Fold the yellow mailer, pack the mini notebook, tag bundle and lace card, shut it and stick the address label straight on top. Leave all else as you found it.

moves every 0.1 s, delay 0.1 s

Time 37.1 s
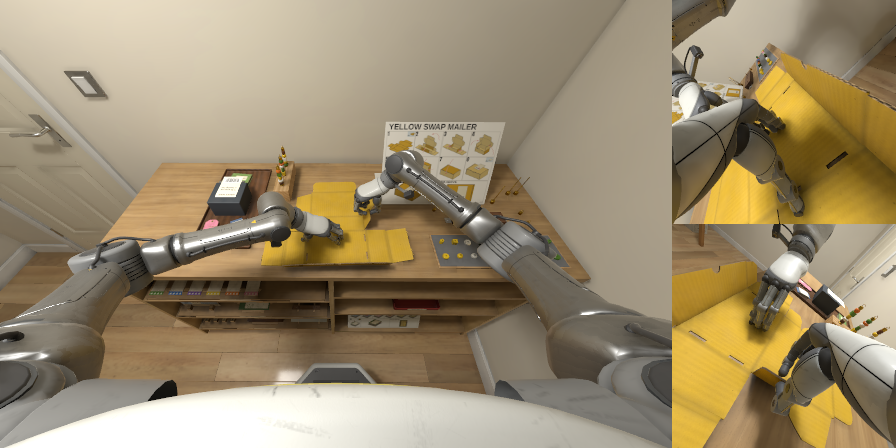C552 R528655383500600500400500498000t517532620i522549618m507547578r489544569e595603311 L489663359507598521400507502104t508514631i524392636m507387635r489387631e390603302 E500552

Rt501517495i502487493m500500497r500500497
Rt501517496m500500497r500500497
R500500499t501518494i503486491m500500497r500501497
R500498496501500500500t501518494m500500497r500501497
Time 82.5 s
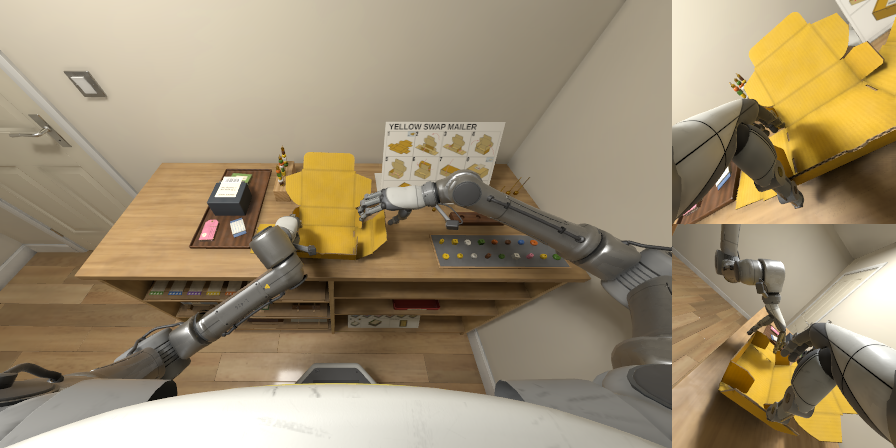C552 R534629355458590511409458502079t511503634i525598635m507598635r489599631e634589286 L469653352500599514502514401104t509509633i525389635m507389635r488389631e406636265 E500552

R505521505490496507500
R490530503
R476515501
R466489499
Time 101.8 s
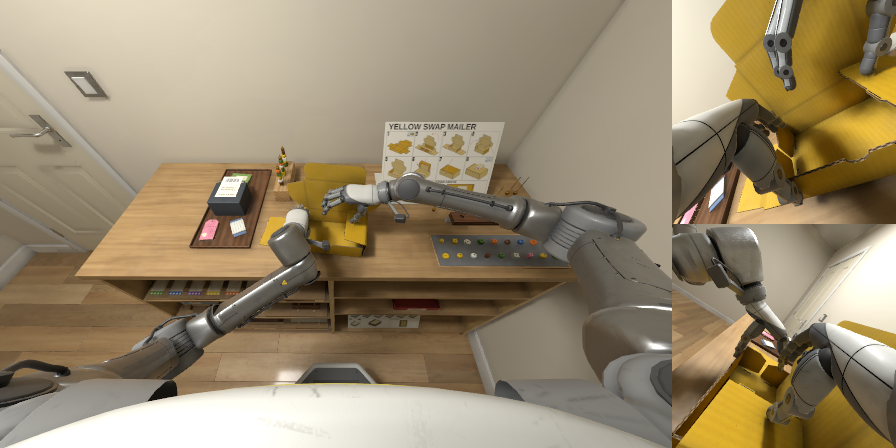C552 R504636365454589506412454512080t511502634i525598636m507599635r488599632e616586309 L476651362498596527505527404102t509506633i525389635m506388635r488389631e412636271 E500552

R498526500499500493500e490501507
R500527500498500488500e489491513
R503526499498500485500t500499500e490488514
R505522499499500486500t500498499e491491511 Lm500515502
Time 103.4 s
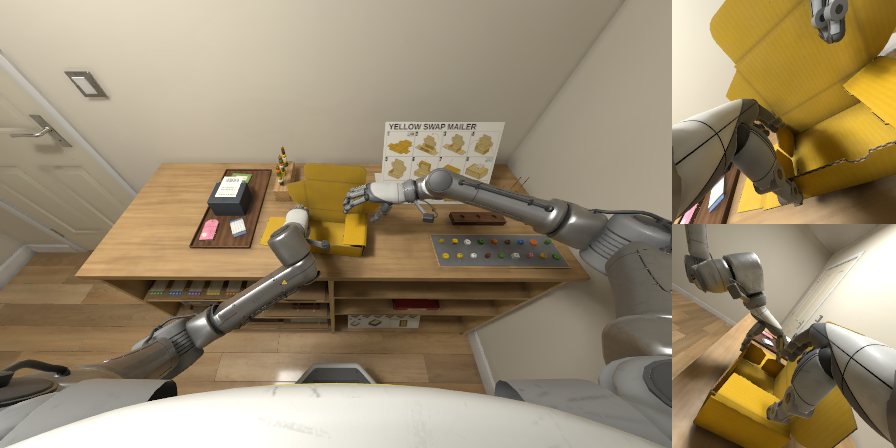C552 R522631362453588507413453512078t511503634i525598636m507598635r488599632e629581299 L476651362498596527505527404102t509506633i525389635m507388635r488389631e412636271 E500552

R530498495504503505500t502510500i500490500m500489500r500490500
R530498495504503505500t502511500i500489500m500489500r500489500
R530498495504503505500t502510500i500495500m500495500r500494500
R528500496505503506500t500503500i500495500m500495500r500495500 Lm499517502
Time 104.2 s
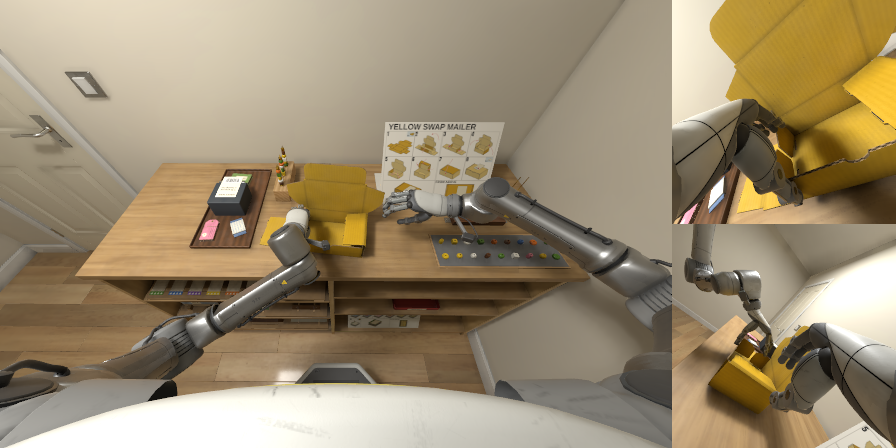C552 R548633360440576525424436511044t514520634i525581636m507581635r489581632e638594273 L475651362498596527505527404102t509506633i525389635m506388635r488389631e411636271 E500552

R506528503505503505500e485533487
R504527504504503505500e484530490
R503524504503503504500e485525493
R502518503503502503500e488518496
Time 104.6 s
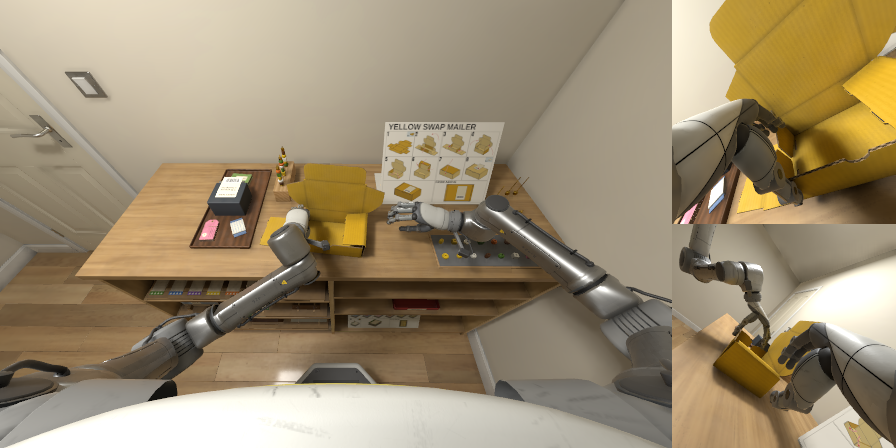C552 R550643362436570532429430510044t514520634i525581636m507581635r489582632e634604269 L475651362498596527505527404102t509506633i525389635m506388635r488389631e411636271 E500552

R501509501 Lm500518502
R500503500
hold
hold
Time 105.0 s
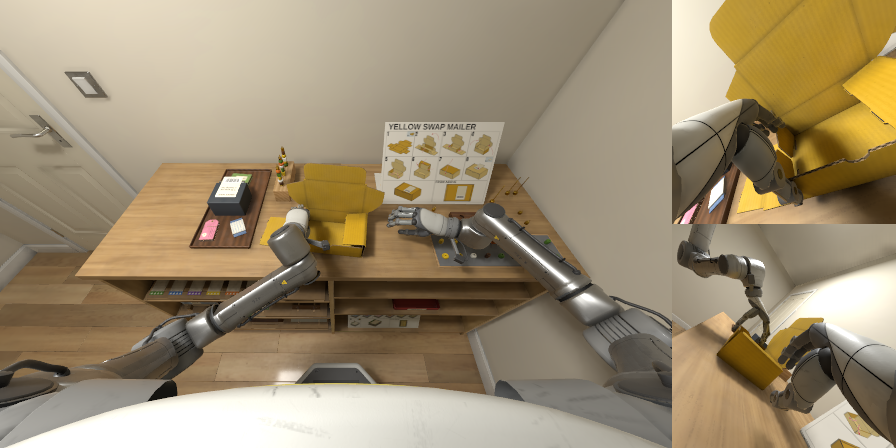C552 R551648362435567535431428509044t514520634i525581636m507581635r489582632e631609268 L475651362498596527505527404102t509506633i525389635m506388635r488389631e411636271 E500552

R486497502501501496500t500502500i500497500m500497500r500497500 L498510500t500496502i500502500m500521501r500502500
R473495505503503491500t501504500i500494500m500495500r500494500
R466493506503504489500m500495500 L497510500m500521501
R466493506503504490500t501504500i500496500m500495500r500496500e506475526 Lt500498500m500513501r500501500
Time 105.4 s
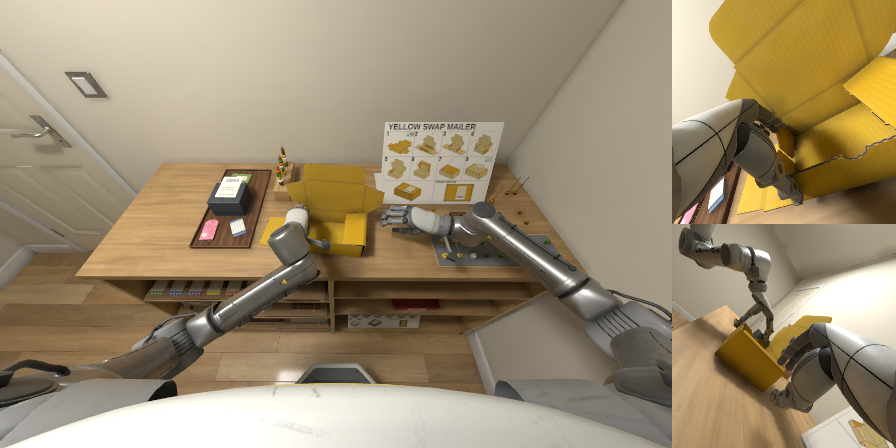C552 R543647364443572539425435510036t514524634i525576636m507577635r489577632e632605272 L475651362498596527505527404098t509505635i525392635m507390635r488390631e411636272 E500552

R467494506504503490500m500497500 Lt500496501i500503501m500505501r500505500
R467497505504503490500t500499500m500499500 Lt500492501i500505501m500504501r500506500
R468501504503503492500t500505499i500496499m500498499 Lt500493501r500504500
R470504503502502494500t500500501i500499500m500500499e488436563 Lt499495501
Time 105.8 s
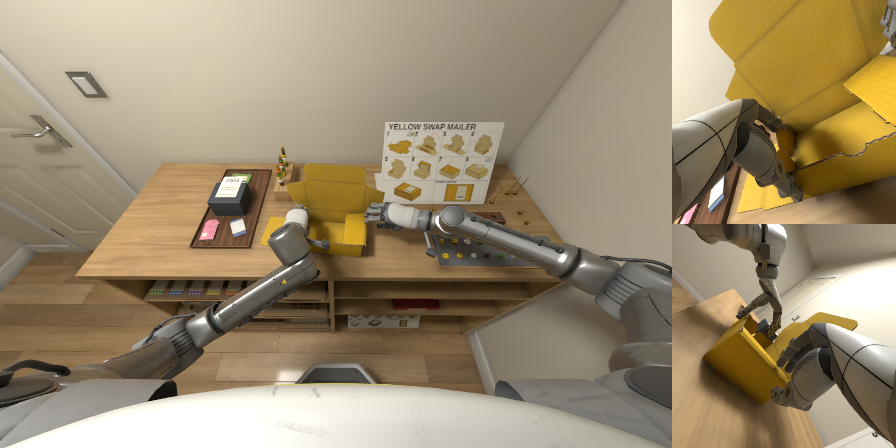C552 R530647367454577545417445511031t515526634i525573635m506574635r489575632e633588289 L475652362498596526505526404094t510501635i525396636m507387633r488396631e412636272 E500552

R475507502501501494500t500501500i500499500m500499500e477435564 Lt499497500r500501500
R483508503498500489500t500506499i500497499m500499500e467436560 Lt499499500i500499500m500506502
R490509502495499485500t500502500i500501500m500501501e460437554 Lt499499500
R493511501492498483500e454442548 Lt499499500i500499500
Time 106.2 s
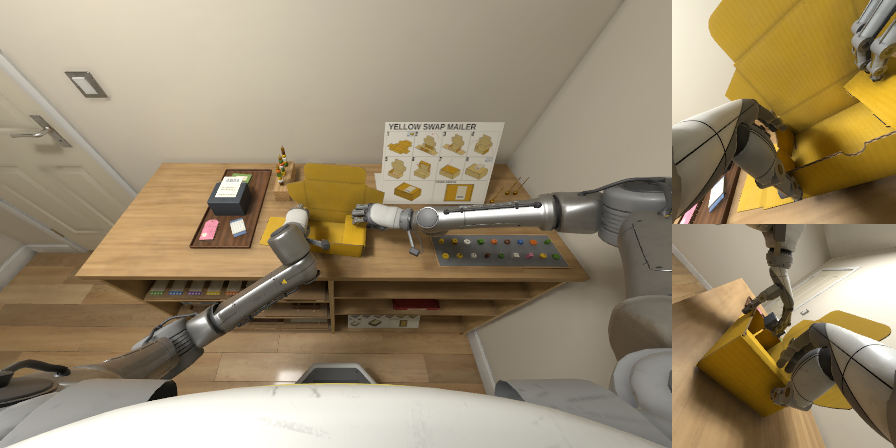C552 R523650368466583544411457512030t515526634i525572635m506573635r489575632e621561314 L475652362498597526505526404095t510502635i525396636m506387633r488397631e411636272 E500552

R494513500490497483500t500503500i500498500m500499500r500497500e450450541 Lt499500500i500499500
R495514498490497484500t500506499i500495499r500493500e449459534 L499508500
R496514497490498486500t500504499i500497499r500496500e447464529 Lt500499500
R496515497490498487500t500501500i500501500m500501500r500502500 Lt500497501i500501500
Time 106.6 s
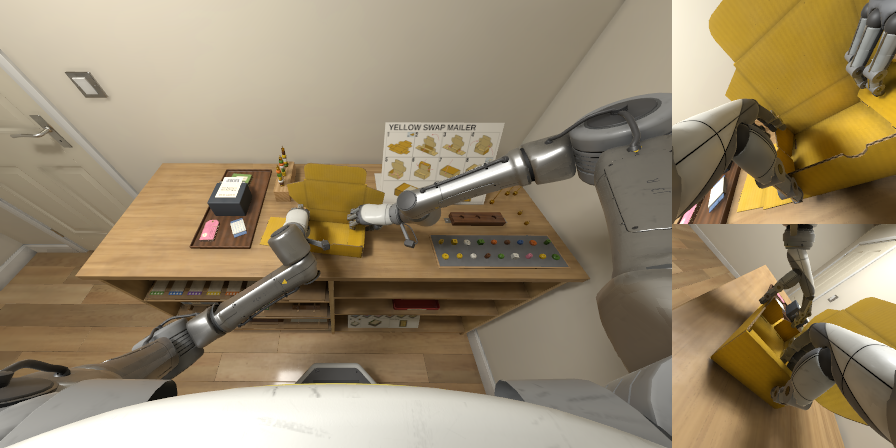C552 R522656368483593532403478513028t515527634i525572635m506572635r489569632e602543328 L475652362498597526505526404097t510504635i525394636m506387633r488397631e412636271 E500552

R496515497491498488500t500499500i500503500m500502500r500506500 Lt500496501
R497515497493499491500t500498500m500502500 Lt500496501
R498513497495500494500t500501500i500501500r500496500 Lt500494500i500501500m500508502
R500507498t502518496i499491499m500495499 Lt500494500i500502500
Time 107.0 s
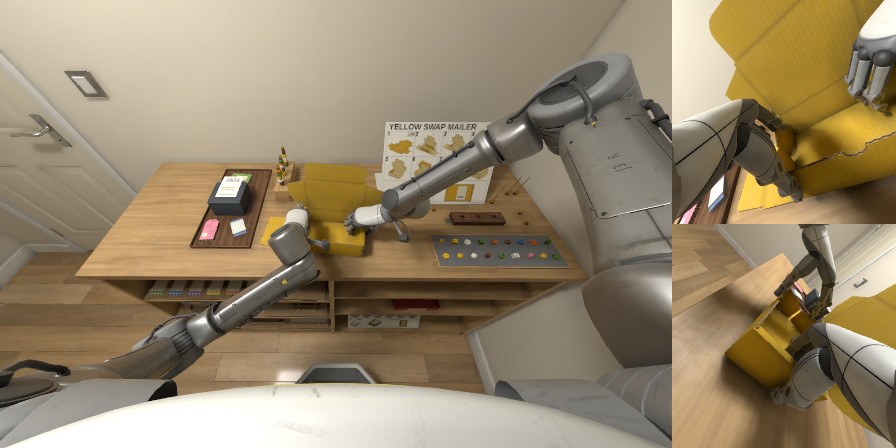C552 R522661366494597523401491513033t514526634i525575635m506574635r489575632e590538333 L476652362498597526505526404095t510502635i525396636m506386633r488397631e412636271 E500552

R501503498t504534489i498482495m500490497 Lt499494500
R502501498t505542482i498477492m500487496 Lt499496501r500501500
R501499499t503535484 Lt499499500i500499500
R500498500t501527487i499484494m499493498r500497500 Lt499501500i500498500r500501500
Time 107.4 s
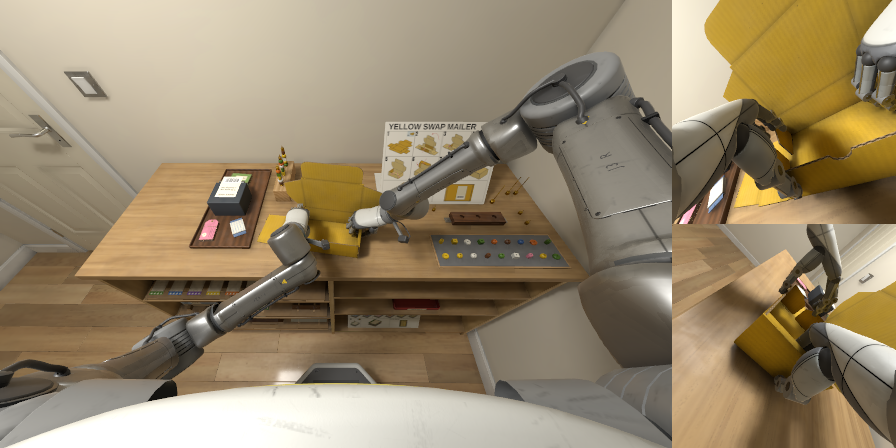C552 R523662366496598521401493514004t518544630i524564632m507564632r489569632e587538333 L475652362498597526505526404093t510500635i525398636m506384633r488397631e412636271 E500552

R501499499t501526488i498483494m499492498r500496500 Lt499501499i500498499
R502499499t501526487i498482493m500491497r500495500 Lt499502499i500498499m501509502
R502499500t501528486i498480492m500489496r500496500 Li500497500m501508503r500493500
R503500500t501528486i498478491m500488495r500493497 Lt499503500i500497500
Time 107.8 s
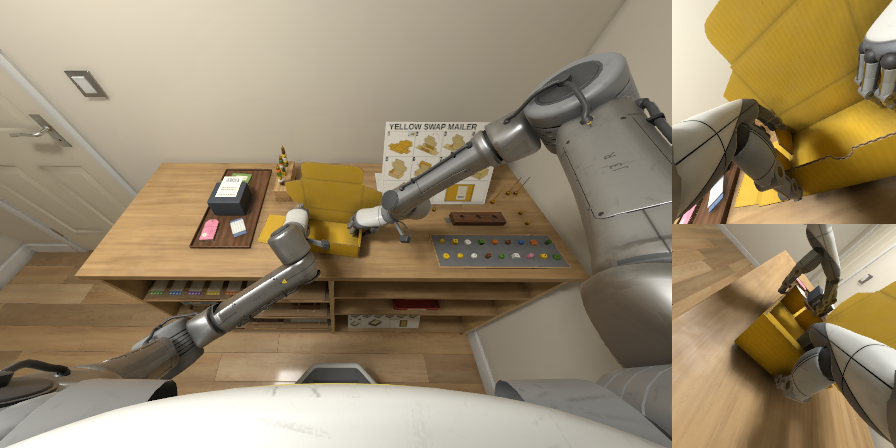C552 R524662366496598521401493513003t518545631i524564633m507564634r489565632e589538333 L475652362498597526505526404097t510503634i525394636m506384633r488396631e412636271 E500552

R504500499t500528486m499488495r500492497 Lt499504499i500498499m500509503
R503500499500500499500t500529485m499487495 Li500499499m500511503
Rt500530485i499478491r500494498 Lm500513504
Rt500530485 Li500499500m500515504
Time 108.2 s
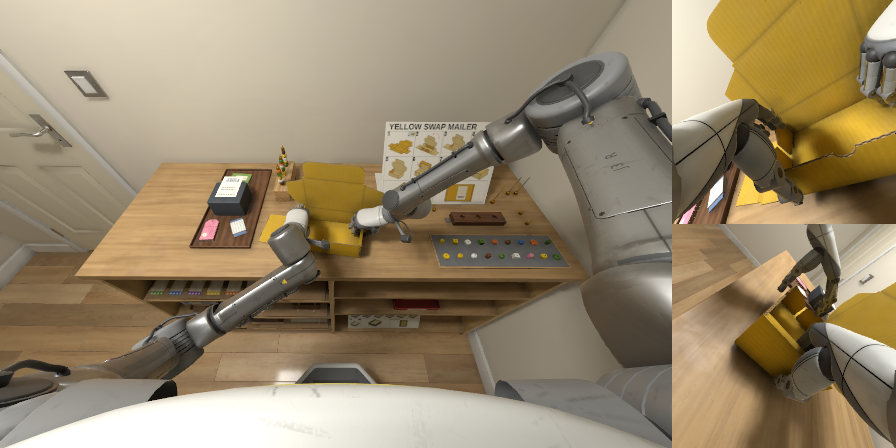C552 R525662366496598521401493513003t518544632i522563634m506563634r488563631e589538332 L475652362498597526505526404102t509506633i525392635m506383633r488391631e412636271 E500552

R500500499500500500500t499530484m500488494 L500500500500500500500m500516503
Rt499531484i497480491 Lm500517503
R500499499t499531484 L500501499m500515502
Rt499531484 Lm500512501
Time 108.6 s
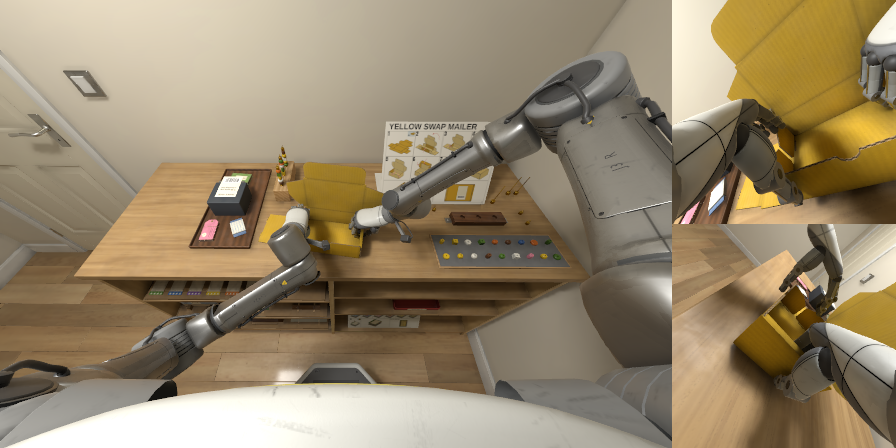C552 R524662365496598521401493513003t517543632i525562634m507562634r488563631e589538332 L475651362498596528505528404099t509506633i525391635m507391636r488391631e412636270 E500552

Rt499531484
Rt498531484i496481491
Rt498531484 L500504498m500505500
R501499499t498531484 L500507498495500499500m500500501
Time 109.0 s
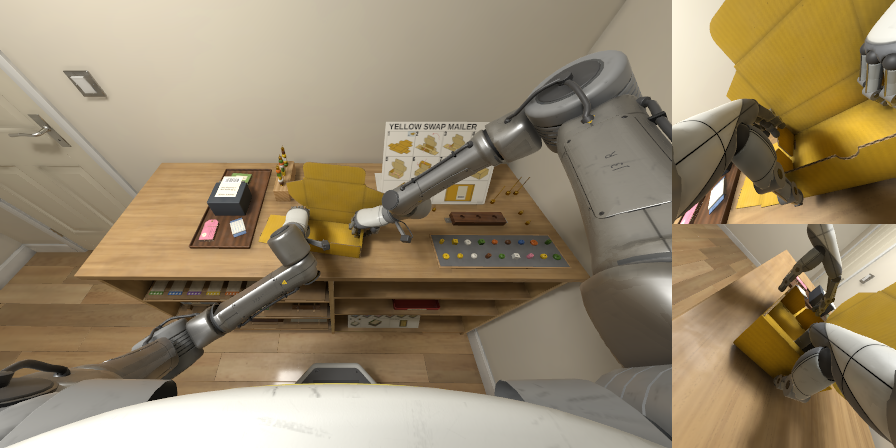C552 R525662365496598521401493513003t517543632i524562634m507562634r488563631e589538332 L475651362498596527505527404094t509507633i525391635m507401636r488391631e412636271 E500552

R502499499t497531484m498488493 L500511497493500499500m500497500
R502499499t497530484i499480491 L500512497493500499500m500496501
Rt497530485m499487493r501495498 Lm500496501
Rt496530484 Lm501497502
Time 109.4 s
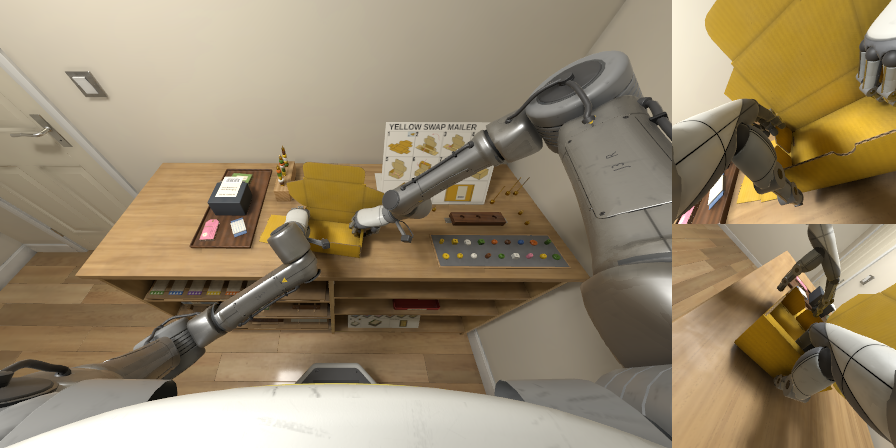C552 R525661366496598521401493512003t518543632i524562634m505562634r488562631e589538333 L476652361499597523505524403097t509507633i525391635m505395634r488391631e413637272 E500552

Rt496530485i497481492 Lm502497503
Rt496530485 Lm503497503
R501500500502501501500t494526487i498485493m500488493r500496498 Lm503496503
R499499499507502502500t492519492i500489496m500491495r500498499 L500501500m500499499
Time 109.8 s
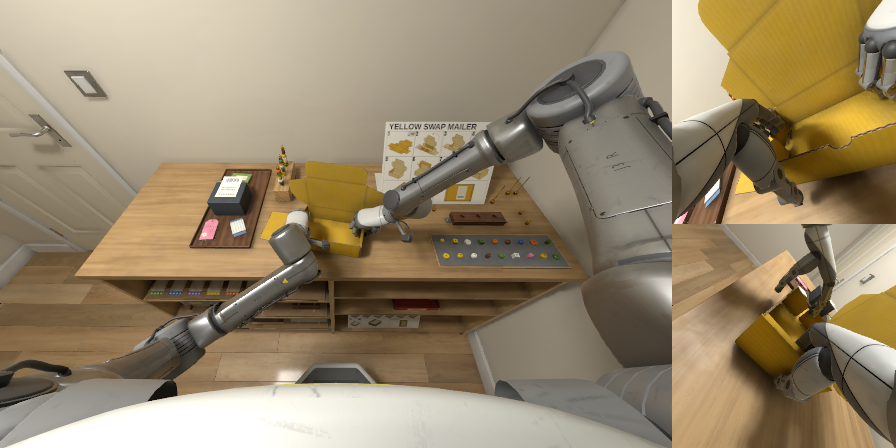C552 R525662365496598521401493513003t517543632i523562634m506562634r489562631e589538332 L475655361499598521505521402099t509507633i525391635m507392637r488391631e413637271 E500552

R499498496513503503500t492514494i501492497m500492496r500499500
R498497495515504504500t493512495i500494498m499493496r500499500
R498498496515504504500t494510497i500496499m499494497
R497500498516504504500t494508497m500495497 Lr501501501
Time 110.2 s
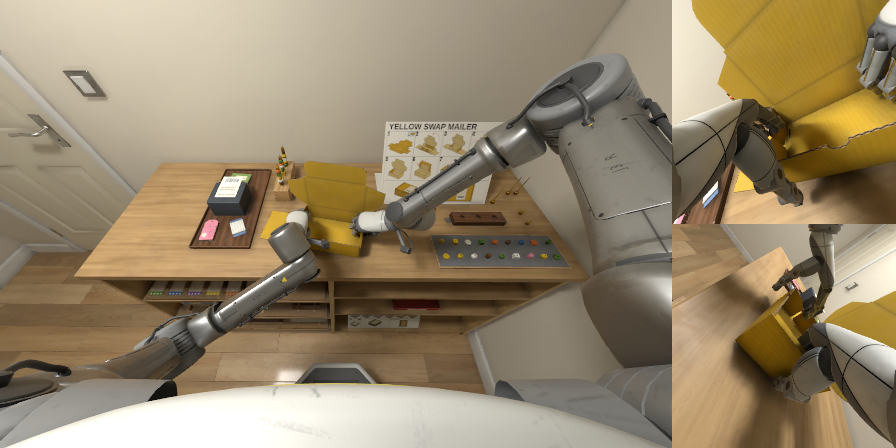C552 R524661365493591540402485516005t517541633i525562634m506562634r489563632e590539332 L476655361499598520505520402099t509507633i525391635m507391635r488390631e413637271 E500552

R497500498516504505500t495508497i500497499m500496497
R499500497514503506500t495507498i500499500m500496498 Lm499500499
R501500497513503508500t495507498 Lr501502500
R502500497513504508500t495507498m500496499
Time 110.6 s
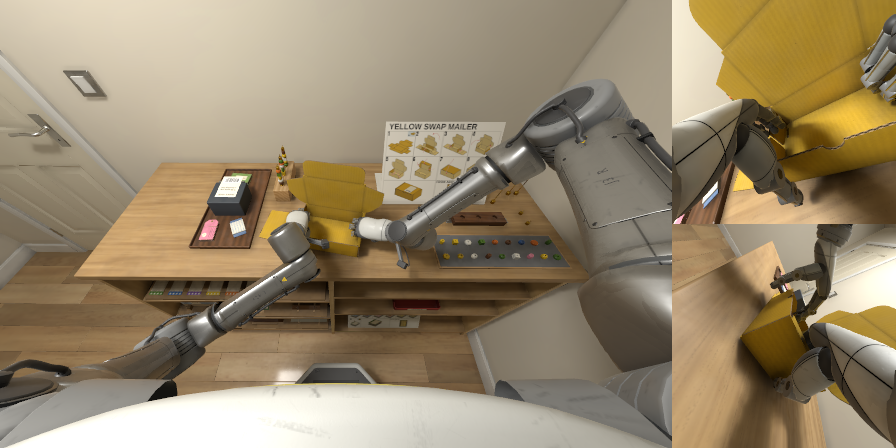C552 R524661365489582556405476517006t517540633i525562634m507563634r489565632e593545331 L476655361499598520505520402099t509507633i525391635m507392635r489390632e413636271 E500552

R501500497513504509500t495507498m500496498 L500499499i500499500m499499500
R501500498513503509500t496507498i500500499 L500497499t500502500i500497500m498496501r501499500
R501501498512503508500t497505499m500497499r500496498 L499495499i500498500
R501504498509502506500t499502499i500499500m500499500r500498499 L500494500t500502500m498496501r501499500
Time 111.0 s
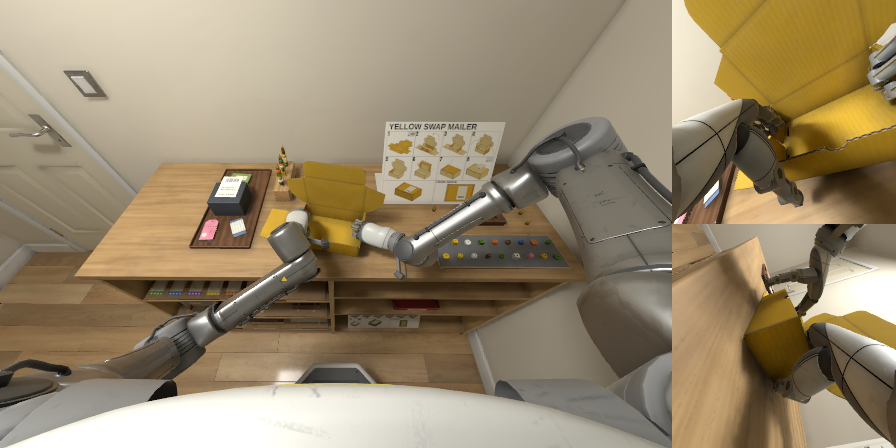C552 R524660365484568571410460517009t516538634i525562634m507563634r489567633e602560327 L475654361499598520505520402103t509508633i525388635m507390635r488388631e413636271 E500552

R501505498506501504500t500501499i500500501m500501500r500499500 L500495500m498497500
R500504498r500500499 L500497500
Rt500502500i500501500m500502500r500500499
Rt500502500m500501500 Lr502502501
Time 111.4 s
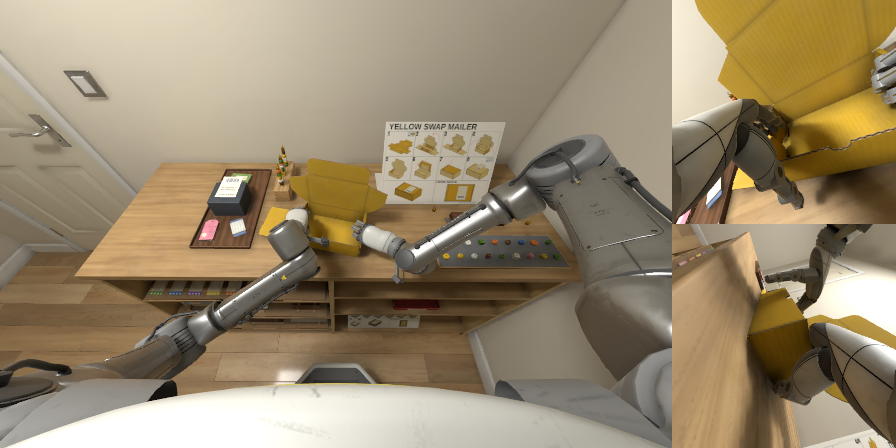C552 R524661365483565574411457517012t516536634i525564635m507565635r489569633e603563325 L476652361499598520505520402104t509509633i525389635m507388636r488387631e413636272 E500552

R501503498t500498501i500501501m499499501r499496498
R501505498503499501500i500502501m499496501
R501506498504500502500 Lr502503501
R501509498505501501500m500495500r500498499
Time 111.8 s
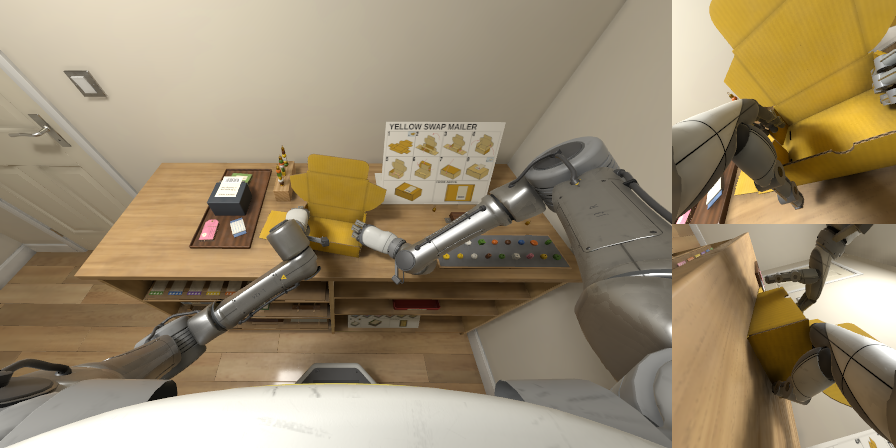C552 R524661366481564575412455517015t516533635i525567636m506562636r488568632e603565325 L476652361499598520505520402104t509509633i525389635m507388636r488387631e413636272 E500552

R501511497t500502499i499498499m500499499 Lm498499499
Rt501507499i499495499m500498499 Lr502504500
Rt501511497i499493498m500497498r500497499
Rt501513496i499493498m500496498 Lm498499500
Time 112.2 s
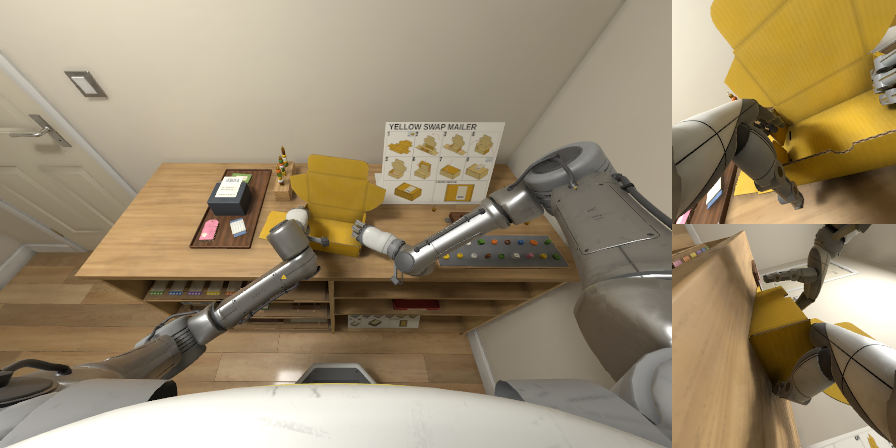C552 R523661366481564575413454518012t516534635i525564635m506562636r489569632e603566325 L476653361499598520505520402104t509509633i525389635m506389635r489388631e413636272 E500552

Rt501512496
R501509497t501512496
Rt501512497
Rt501512497
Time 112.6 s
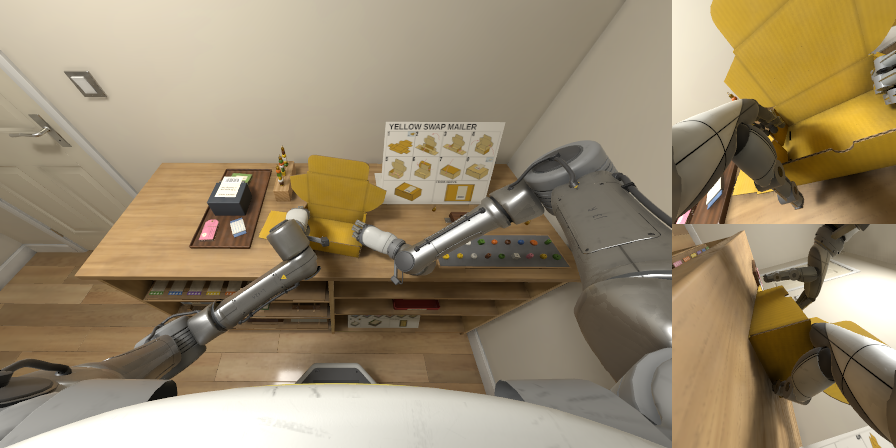C552 R524662366481565574413454518009t516535634i524560634m507562636r489569632e603565325 L475652361499598520505520402104t509509633i525389635m506390635r489388631e413636272 E500552

R501509497506500497500t501509498i500499500m500497499r500497499 L499497499m498497500
R501509497506500494500t500503499m500499500r500499500 L498486497500502500500
R501509498505501490500t500499500i500501500m500500499r500501500 L495475496500506500500
R501510498504502488500m500501500 L492478499500511500500m500499500r500501500e479488510
R502510498504502488500t500499500i500501500r500501500 L490488504499515501500m502501500r499498500e470484509
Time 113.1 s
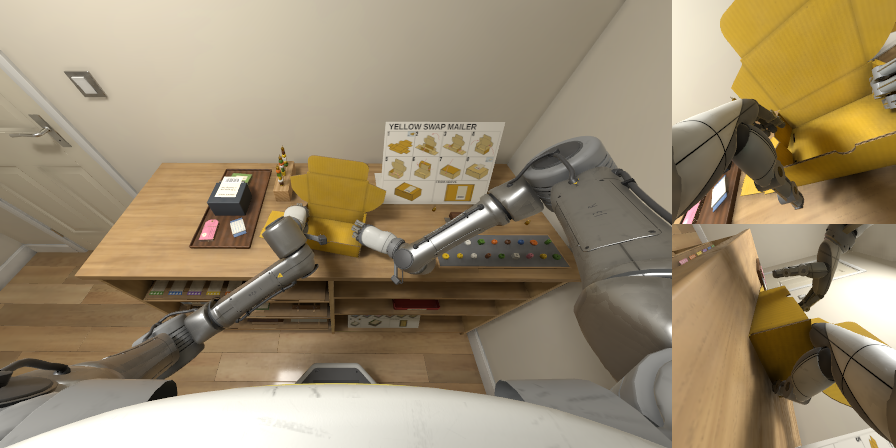C552 R524662366486566574411459519010t516535634i524560634m507563636r489569632e601563326 L475647360500598520501520402104t509509633i525389635m505387635r490390631e411635273 E500552

R501509497504501491500i500501500r500501500 L488494507499517501500m502502500e468482508
Rm500499499 L488494509500517500500r499498500e467480506
Rt500501500 L488495509500517499500e468479506
L488495509499518500500
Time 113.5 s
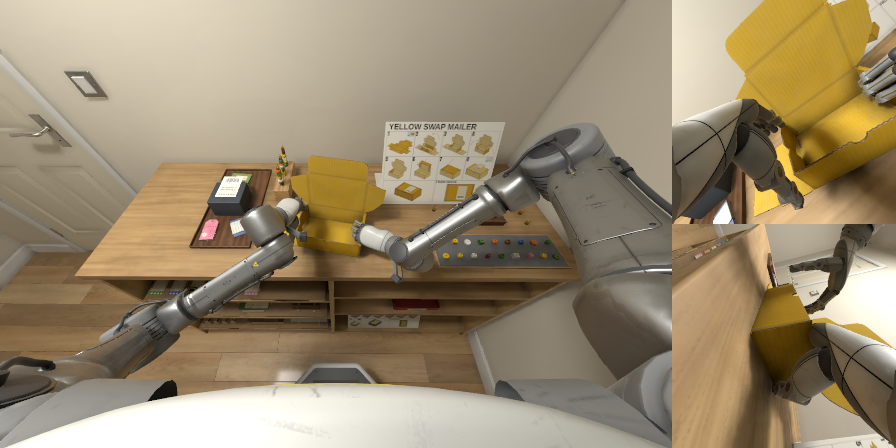C552 R525662366492568573408468520013t516534634i524562634m507565637r489571632e599560328 L470643363503598519478519404104t509509633i525389635m507388635r489388631e398628277 E500552

Rm499498499 L487495509499518500500
L487495509499518500500
Rm499497499 L488495508499517499500
L488495509500517499500
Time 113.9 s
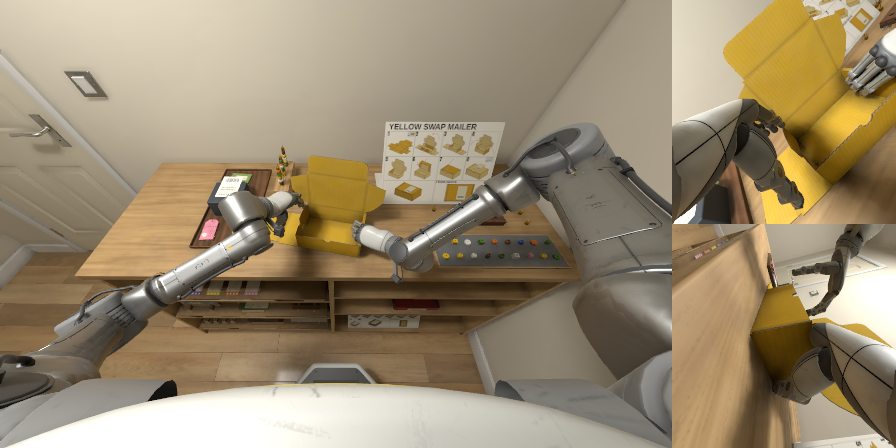C552 R525662366492568573408467521012t516535634i524562634m506565636r489571632e599560328 L465641367508598516451517415104t509509633i525389635m507389635r489388631e383614281 E500552

Ri500499499m500497498 L488495510500517500500
L488495509499516500500
Rm501497498 L492496506499510500500
Rr500499500
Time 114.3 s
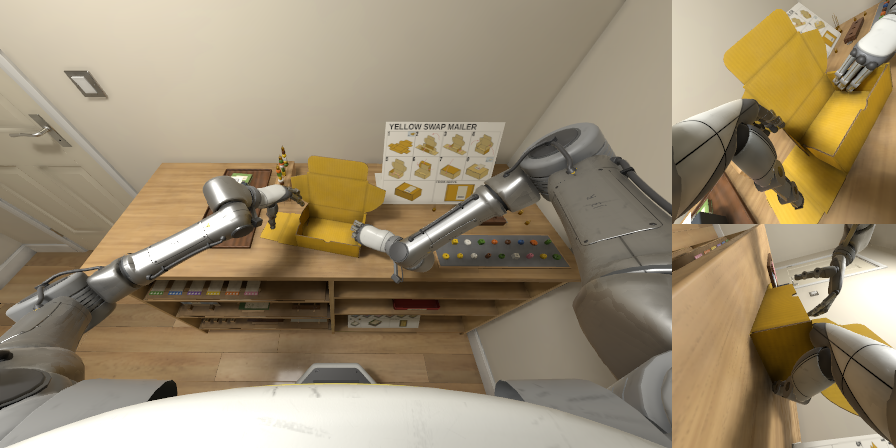C552 R525662366492568573408467520012t516535634i524562633m506565636r489571632e599560328 L461640370511599513434517427104t509509633i525389635m507389635r489388631e376604285 E500552

Rm500496499r500498500
L500500499500500500500
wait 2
Ri499499501 Li499500500m499507500r500502500
Li496499500m498527494r499521500
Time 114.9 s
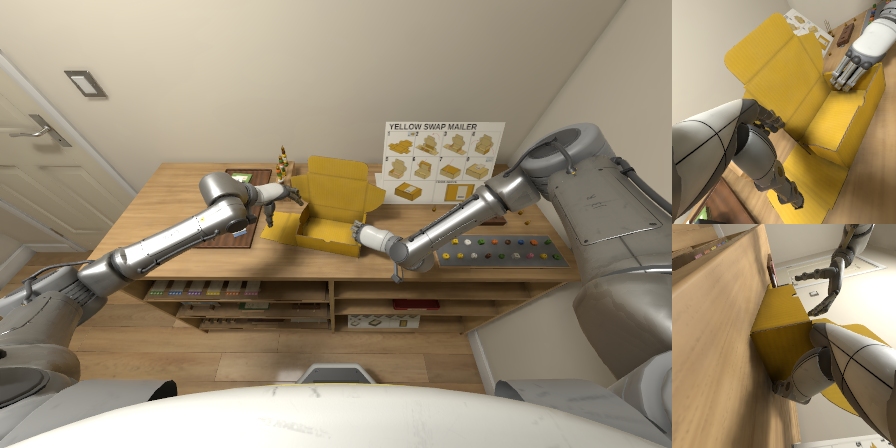C552 R525662366492568573408467520012t516535634i524562633m507564636r489570633e599560328 L460639371511599513431517429104t509509633i525389635m507389635r489388631e375602285 E500552

Rm500496498r500498499 Lt500501500i493499499m499553473r499554483
Li493499499m501553451r500562456
Lr501541443
hold
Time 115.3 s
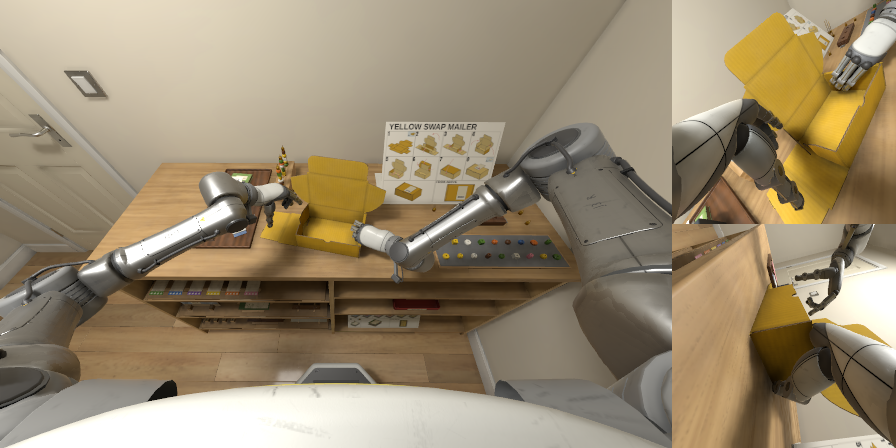C552 R525662366492568573408467520011t516535634i523561634m507564636r489570632e599560328 L460639371511599513431517429076t509510633i517388634m506449597r488452600e375602285 E500552

Ri501499499 Lm501502492r501501483
Lm500500494
hold
Lm500500498r500500499
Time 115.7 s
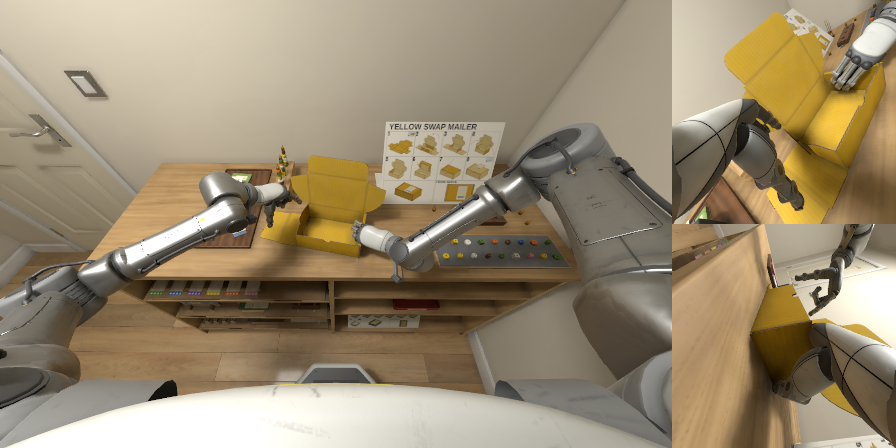C552 R525662366492568573408467520011t516535634i524561634m507564635r489570632e599560328 L460639371511599513431517429074t509510633i517388634m507453582r489457572e375602285 E500552

hold
R501510498i500500499m499496499
hold
hold
Ri499500500m500496498
Ri499500501r500498500
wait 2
Rr500498499
hold
Ri501500500
hold
Rm500497498
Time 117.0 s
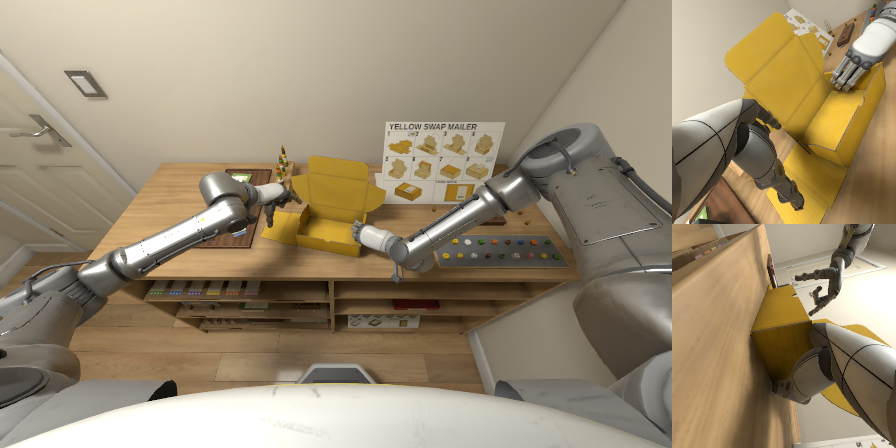C552 R525662366492568573408467520011t516535634i524562634m507564635r489569632e599560328 L460639371511599513431517429074t509510633i517388634m507453580r489457571e375602285 E500552

hold
hold
hold
Rm500497499r500499500
hold
Ri499500500
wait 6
Ri501500500r500498499
hold
hold
Ri500500499
hold
hold
Rm499496499
Ri500500501r500499500
hold
Rm500497499
hold
hold
hold
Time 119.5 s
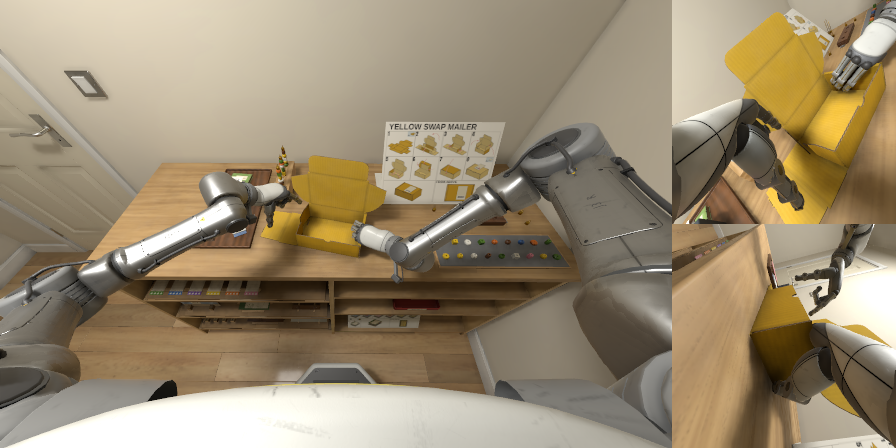C552 R525662366492568573408467520011t516535634i523561633m507564636r489569632e599560328 L460639371511599513431517429074t509510633i517388634m507453580r489457571e375602285 E500552

hold
hold
hold
hold
hold
Ri499499499
Rm501497498
hold
hold
hold
hold
Ri501500501m499498499
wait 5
L497503502500506500500t501495501i500508502
L494506505500512500500t502491501i500512502
Ri499500499 L492507506500514500500t502489501i500514501
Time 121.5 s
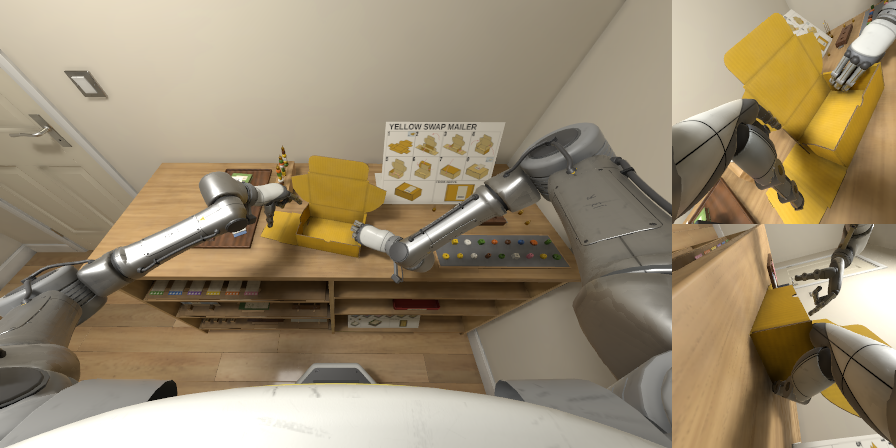C552 R525662366492568573408467520011t516535634i524562634m507564635r489569632e599560328 L459640371512599512427517433068t509507634i517392635m507453580r489457571e373599287 E500552

L491507506500514500500t502490500i500511499
L491506506500514500500t502491499i500509496
L492506506499514501500t502491496i500509493
Rm500497499 L492507505499515501500t502491493i499505495
